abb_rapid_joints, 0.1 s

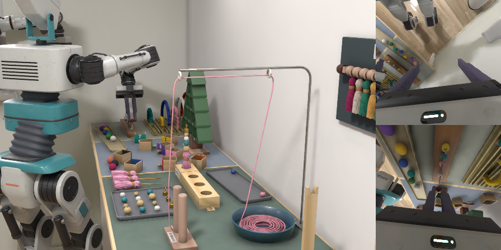R joints 97 21 -113 75 -69 105 16, 423 -209 79, -45 -32 -83, 57 -82 0, 17. L joints 127 40 -102 100 -61 98 -121, 420 180 289, 0 0 -100, 0 100 0, 128. Torso joints 334. Base. Camera -1427 -1182 548, 91 34 -23, 35 -94 0
T_ROB_R: MoveAbsJ [97.3,21.4,-113.0,75.5,-68.8,104.8,15.8], vmax, fine, tool0;
T_ROB_R: g_MoveTo 17.0;
T_ROB_L: MoveAbsJ [126.6,40.0,-101.5,100.0,-60.5,97.6,-120.8], vmax, fine, tool0;
T_ROB_L: g_MoveTo 128.0;
Set_torso [333.5];
Set_base [0.0,0.0,0.0];

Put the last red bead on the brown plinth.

T_ROB_R: MoveAbsJ [96.4,21.2,-113.2,75.1,-69.3,104.1,15.6], vmax, fine, tool0;
T_ROB_R: g_MoveTo 11.0;
Set_base [-0.1,0.0,0.0];
